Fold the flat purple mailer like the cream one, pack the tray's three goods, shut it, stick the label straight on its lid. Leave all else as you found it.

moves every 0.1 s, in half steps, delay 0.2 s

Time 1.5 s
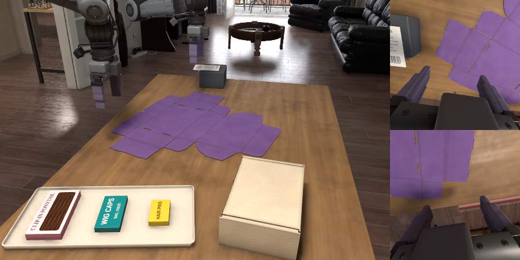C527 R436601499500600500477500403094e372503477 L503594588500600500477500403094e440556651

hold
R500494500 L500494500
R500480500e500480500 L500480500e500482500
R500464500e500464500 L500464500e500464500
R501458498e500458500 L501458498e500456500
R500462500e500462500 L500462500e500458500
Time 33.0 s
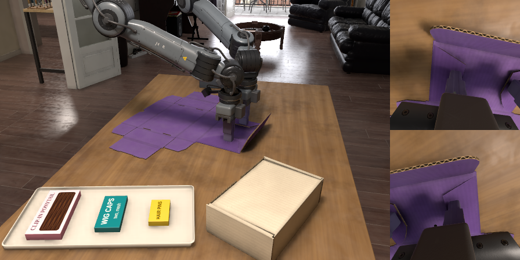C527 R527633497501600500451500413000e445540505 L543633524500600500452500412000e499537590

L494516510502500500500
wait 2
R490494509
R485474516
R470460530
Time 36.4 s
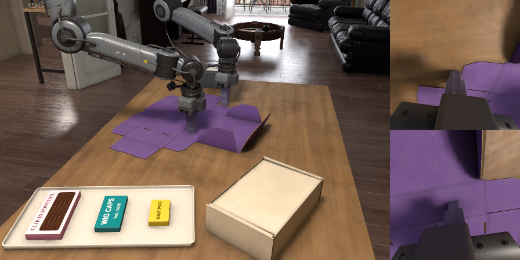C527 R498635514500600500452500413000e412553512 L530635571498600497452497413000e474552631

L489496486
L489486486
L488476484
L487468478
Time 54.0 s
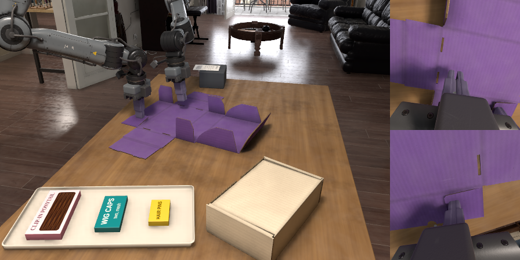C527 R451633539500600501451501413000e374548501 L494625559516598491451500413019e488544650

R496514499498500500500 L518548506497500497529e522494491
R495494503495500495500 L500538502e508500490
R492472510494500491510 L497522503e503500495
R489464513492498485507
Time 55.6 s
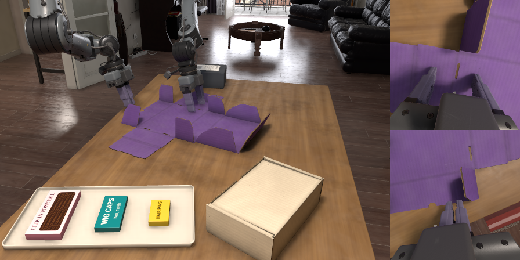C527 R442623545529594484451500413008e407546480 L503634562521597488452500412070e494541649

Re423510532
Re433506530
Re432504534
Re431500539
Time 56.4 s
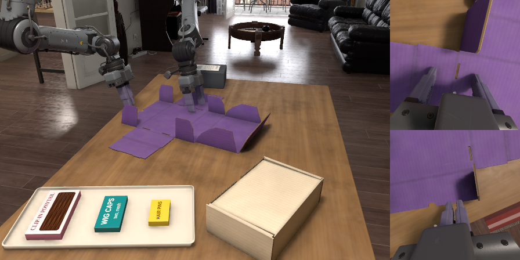C527 R442624545529594484451500413008e376548497 L503634562521597488452500413070e494542649

Re443486556
R500500500e447482562
R500500500500500498506e452480565
R486498503493500489500e456478547
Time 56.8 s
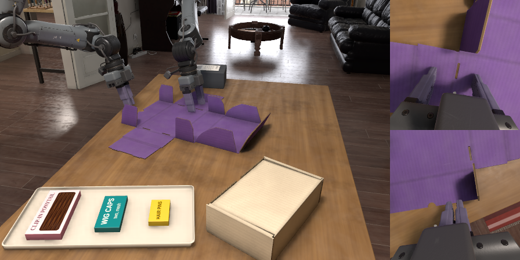C527 R442624545529594484451500413008e364544509 L503634562521597488452500413070e494542649

R471492509486500477511
R466490506482500469500
R471490499482500467507
R479490490482500467500
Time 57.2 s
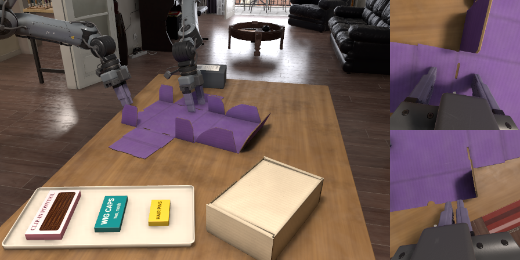C527 R438623546539589478451500413019e355540515 L503634562521597488452500413070e494542649

R482490486482500467505
R487492478482500465500
R488494476482498465505e489492513
R493494471480500468500e484488528
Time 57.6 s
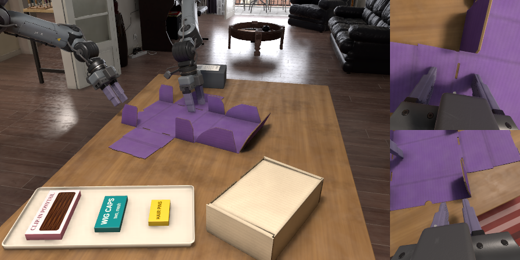C527 R434620544560573466451500413030e352538515 L503634562522597488452500413070e494542649

R497496470482500469500e491492533
R514506464485500473500
R534518459489500480495
R542522461493500489500
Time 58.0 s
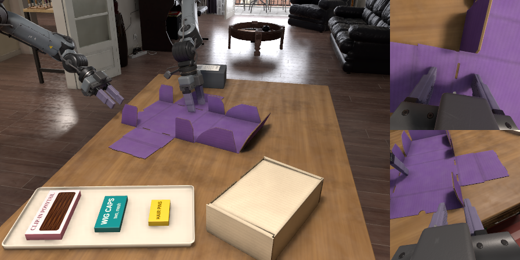C527 R433620537575551458451500413035e351537520 L503634562522597488452500413070e494541649

R537520473497500497479
R521512483
R506506490
R497502495
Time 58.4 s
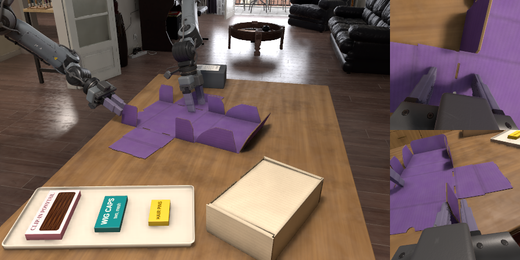C527 R441624530579543456451500413014e356540520 L503634562521597488452500413070e494541649

hold
hold
R498500500500500500486
hold
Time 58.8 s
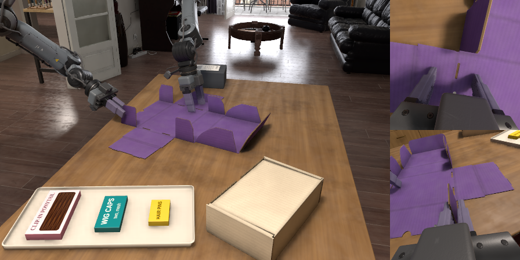C527 R441624529578544456451500413014e356540519 L503634562521597488452500413070e494541649

hold
hold
hold
hold
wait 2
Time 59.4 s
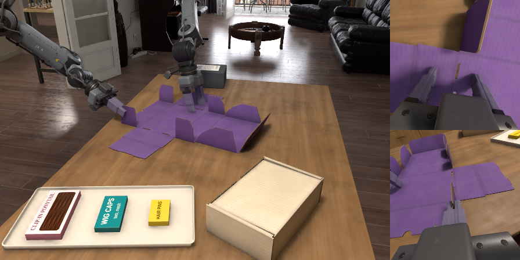C527 R441624529579544456451500413002e356540520 L503634562521597488452500413070e494541649

hold
Re507506488
Re516510480
Re515510478
R500498498503500505500
R500494498507500513500
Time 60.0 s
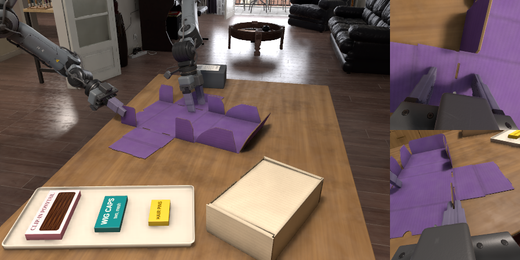C527 R441624529578544456451500413002e359542517 L503634562521597488452500413070e494542649

R503492495511500522500
R507490494515500529500
R510490491518500531500
R512490491518500531500
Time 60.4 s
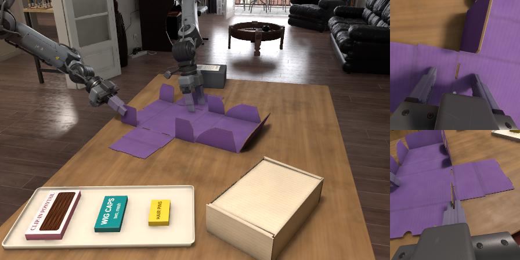C527 R443623529572556459451500413002e356540509 L503634562521597488451500413069e494542649

R512492491516500531500
R514492490516500531500
R514494490518500531500 L499510502
R514496490518500531500
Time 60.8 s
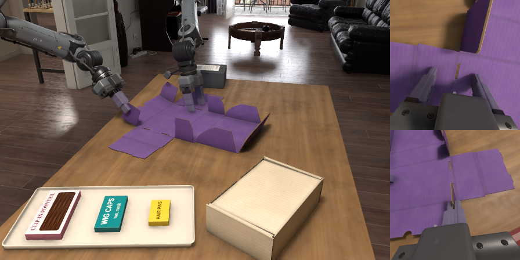C527 R445621527557576468451500413002e355539504 L503634562521597488452500412069e494542649

R514496490518500531500
R516498490518500531500
R517500492518500531500
R517500492518500531500
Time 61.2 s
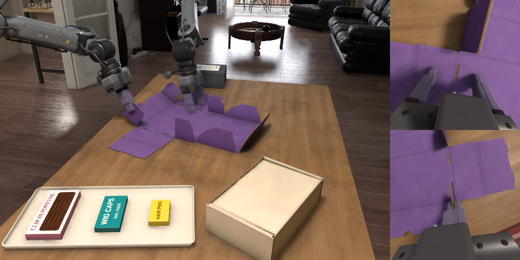C527 R449620525537591479451500413002e359541501 L503634562522597488452500412069e494542649

R517502492518502531500
R517504492517502529500
R515504492517500529500
R515506492515500529500
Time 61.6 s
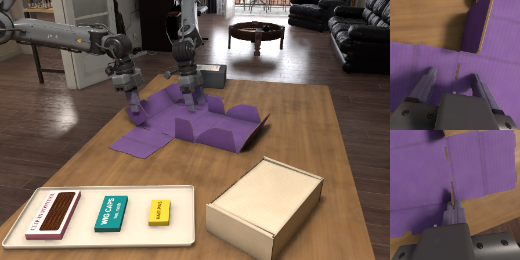C527 R453620523514599492451500413002e364544506 L503634562522597488452500412069e494542649

R514508490516502531500
R514508490518502531500
R514510490517502529500
R514512490515500529500 L499508502500502500500
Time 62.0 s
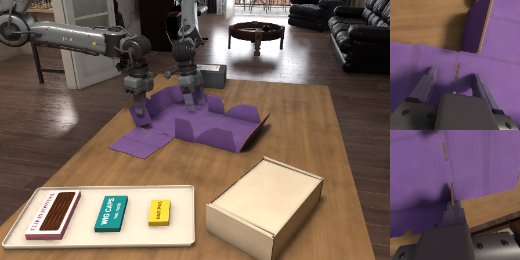C527 R456621521491599505451500413002e376549518 L503634562522597488452500412069e494542649

R513512493514500525500 L498506500496502491500
R513512493511500520500 L496502501489502478500
R511512493e533504511 L494498501485502473500
R509512494500502502500e513500513 L494496501485502473500
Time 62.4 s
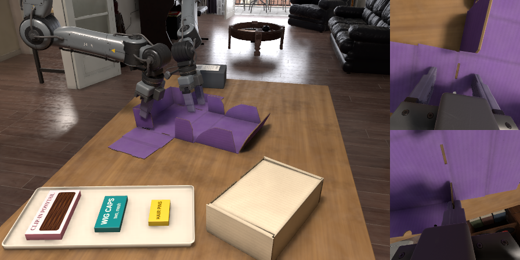C527 R459623519470594517451500413002e390552521 L503634562527595485452500412069e499539650

L495494503489502478500
L499494502492500485500
L502500500494500491500
L502506500497500497500
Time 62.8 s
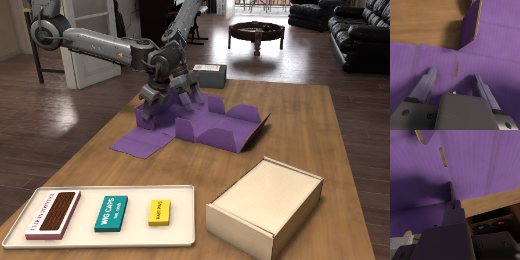C527 R460623519465591520451500413002e393553523 L502633563543587476451500413070e506537645

L502510500
R503510497496500493528 L502512501
L502512500
hold
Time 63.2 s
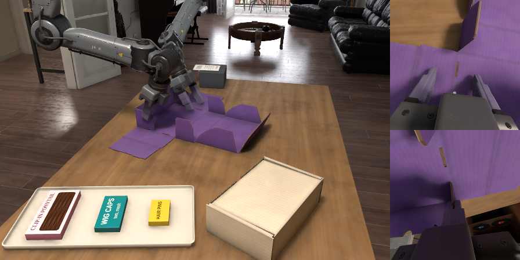C527 R460623519464591520451500413002e393552523 L502633562545586475451500413070e505537644

hold
hold
hold
hold
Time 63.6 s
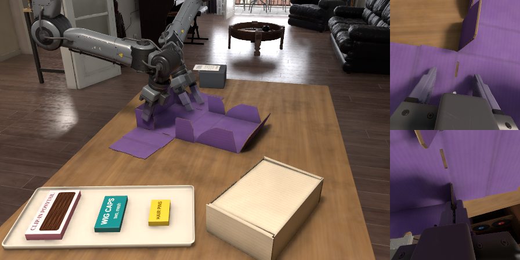C527 R461624518466592519451500413023e393553523 L502633562545586475451500413070e505537644

hold
hold
R500498500
Re500498508
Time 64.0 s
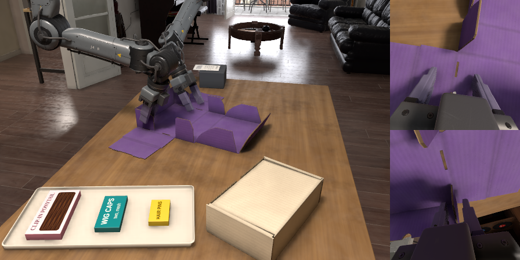C527 R460625518467593518451500413030e392552523 L502633562545586475451500413070e505537644

hold
Re502498516
R507498494501500504510
R526494488504500509500
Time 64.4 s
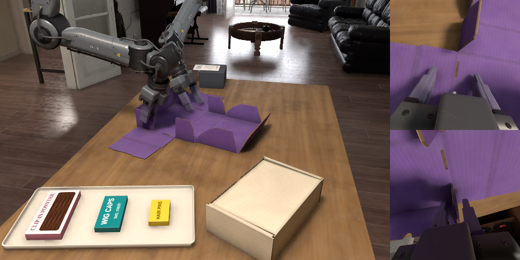C527 R461624519468593518451500413030e392552525 L502633562545586475451500413070e505537644

R552492477508500515512e583504497
R572496465510500516500e615498489
R584504456510500516500e628490470
R589510448507500513497e630480451
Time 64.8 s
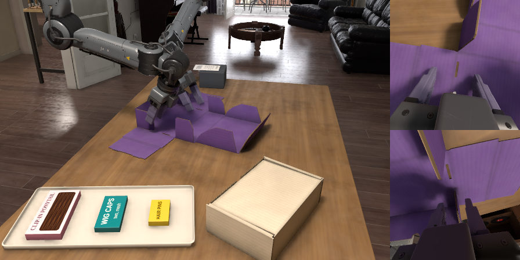C527 R471624514459588523451500413042e409552524 L502633562545586475451500413070e505537644

R587512449505500511494
R574512456504500509500
R565512462504500507500
R543512471503500505500
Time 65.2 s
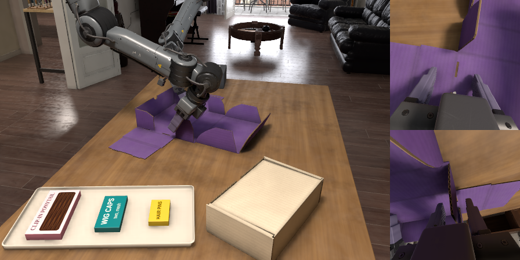C527 R489626504451583527451500413042e436546512 L502633562545586475451500413070e505537644

R512512483502500501480
R490514494
hold
hold
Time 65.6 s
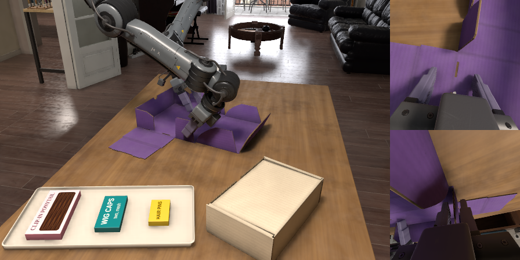C527 R494628500449581529451500413016e446540506 L502633562545586475451500413070e505537644

hold
R498500500498500500484
hold
hold
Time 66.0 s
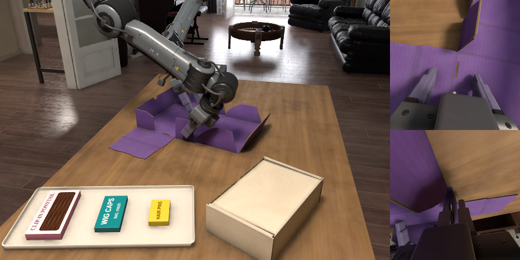C527 R494629500449581528451500413007e446540506 L502633562545586475451500413070e505537644

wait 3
R498498499499500494500
R498496499492500485500
R494492501487500478500
R492490502483500471500
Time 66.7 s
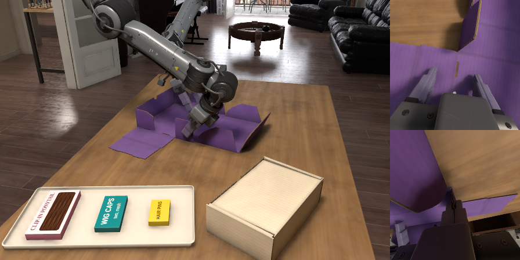C527 R494628500451583527451500413006e441543508 L502633562545586475451500413070e505537644

R488488503484500469500
R488490503484500469500
R489490505482500469500
R487490505482500469500
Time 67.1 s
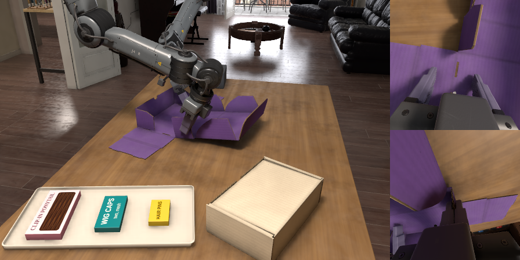C527 R492626500470594517451500413006e422551515 L502633562545586475451500413070e505537644

R487490505482500469500
R487492507482500469500
R487494507482498469500
R485494508484498469500
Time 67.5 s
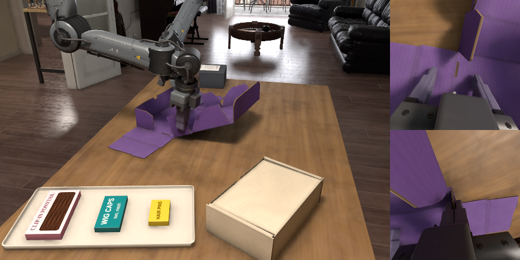C527 R490624502493600503450499413006e403553514 L502633562544586474451500413070e506537644

R485496508485498471500
R486496510485500471500
R486498511484500469500
R486500511484498469500
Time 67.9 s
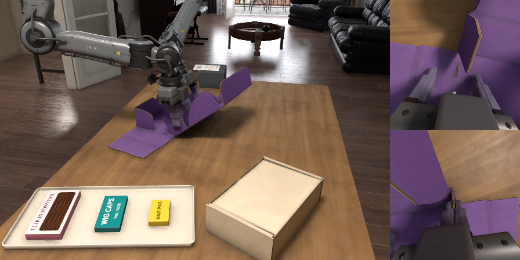C527 R487622503516598490451499413006e387551501 L502633562544586474450499413070e506537644

R486502511485498471500
R484502512485498471500
R484504512483498471500
R484504510482498469500
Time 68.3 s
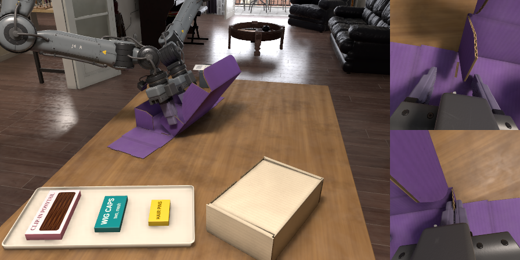C527 R484622505539590478450500413006e384546484 L502633562545586474450500413070e506537644

R486506510482498469500 L501512504
R485508508483498471500
R485510508483498471500
R485512508485500471500e500510527
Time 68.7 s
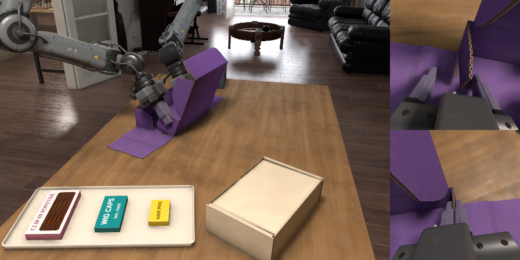C527 R481622507558574467451500413006e383546485 L502633562545586474451500413070e506537644

R489512505488500476500
R493510504490498486500
R496508501494498493500
hold
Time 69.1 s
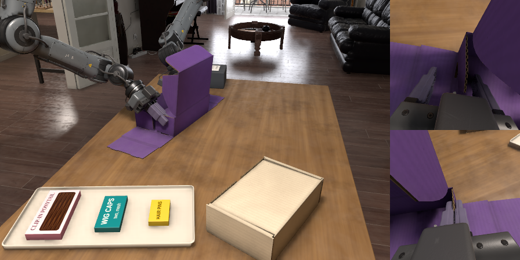C527 R478623508572557460451500413006e383548491 L502633562545586474451500413070e505537644

R500506500500500502500
hold
L500510502500500500480
R498506500500500500500 L500508502
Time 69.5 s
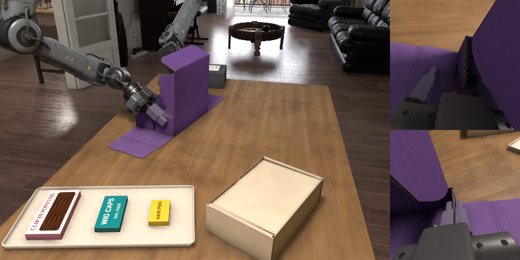C527 R478623508573555459451500413006e383548492 L502633562545586474451500413070e505537644

R498506500500500498500 L500506502500500498460
L500506502500500498460
L499506502500500500460
L499506502500500500460
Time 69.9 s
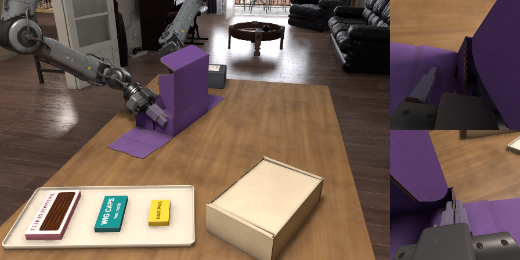C527 R478624509574553458450500413006e383548492 L502633562545586475451500413056e506537644

L499506502500500498466
L499506502
hold
hold
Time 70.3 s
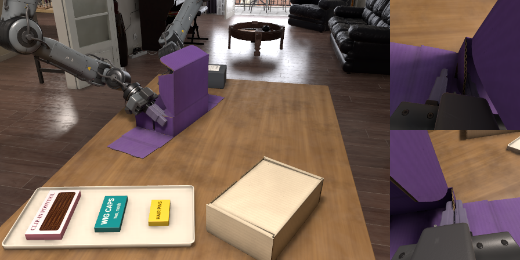C527 R478624509574553458450501413006e383548492 L502633562545585474451500413024e506537644

hold
hold
hold
L499510504
R500506500499498502518 L499512502
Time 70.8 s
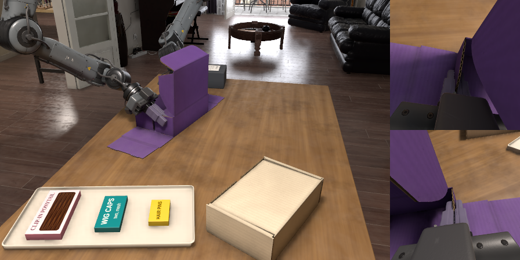C527 R478624509574553458450501413006e383548492 L503633562545585474450500413006e506537644

hold
hold
hold
hold
hold
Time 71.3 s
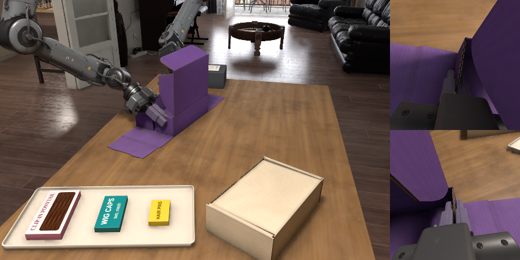C527 R478624509573554459451500413023e383548492 L503633562545585474450500413006e506537644

R497498497
R482488504
R465476516
R445464529
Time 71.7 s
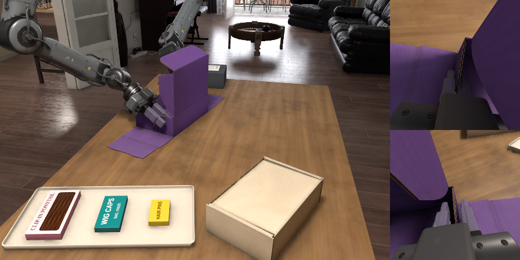C527 R477623509573554459451500413024e382548492 L503633562545585474450500413006e506537644

R441454538500500498490e443488522
R467454553497502495500e444496558
R503456567496502493483e462504591
R535460572494502491500e485508604
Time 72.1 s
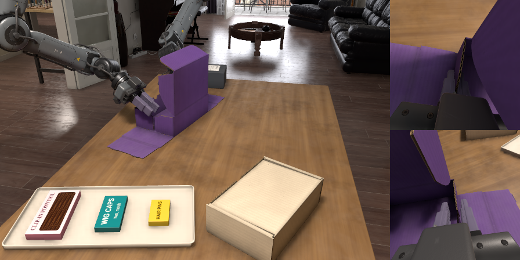C527 R467614518574553458451500413024e371546498 L503633562545585474450500413006e506537644

R552466564493504489480e516514593
R570466543493502489500e541518562
R580462518493500489500e551516533
R586460498494500491500e555514516
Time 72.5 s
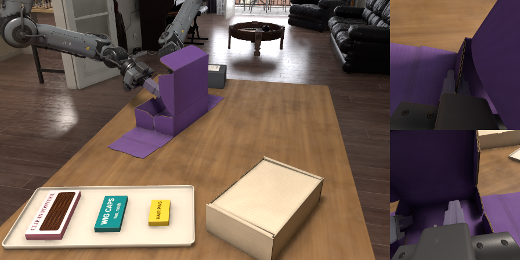C527 R478606531577545455449500414000e374549516 L503633562545585474451500413006e506537644

R582464489496500493500
R562476483502500501500
R537492483507500513500
R529502483510500518500
